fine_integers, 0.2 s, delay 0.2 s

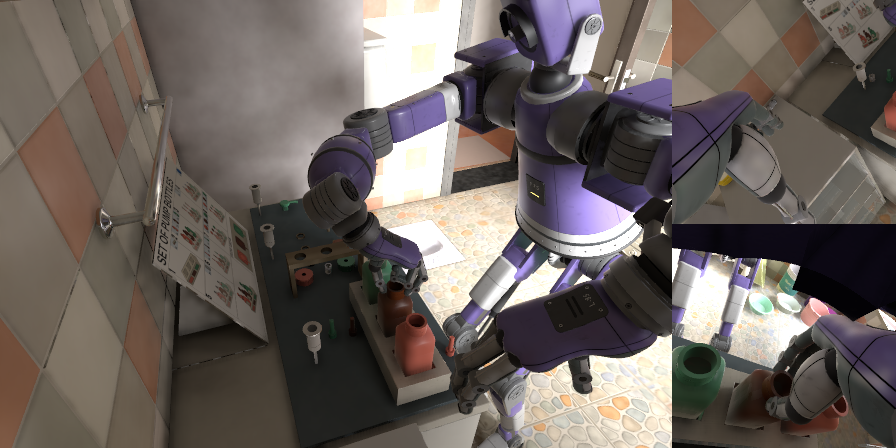R 452 89 976, 1 3 -100, -92 40 1, 26, tips 16 25 124, 24 66 125, 7 66 126, -10 43 56. L 492 393 1123, 0 0 -100, -89 46 0, 96, tips 15 12 123, 21 -106 124, 4 -106 125, -13 -107 122. Base. Camera 744 548 1497, -30 -76 -57, -92 40 -5
45219,8943,97572,-17121,26091,323,2617,1581,2525,12415,2403,6643,12497,679,6641,12564,-1005,4288,5584,49185,39341,112334,16307,-26848,-57,9600,1504,1198,12309,2109,-10565,12424,398,-10618,12530,-1253,-10690,12154,0,0,0

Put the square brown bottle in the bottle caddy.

45197,8935,97586,-17197,26044,331,3201,1572,2213,12451,2416,6978,12515,647,6951,12631,-1000,4201,5651,49180,39338,112350,16308,-26849,-56,9600,1501,1197,12309,2111,-10564,12424,396,-10617,12531,-1256,-10692,12153,-15,-8,0
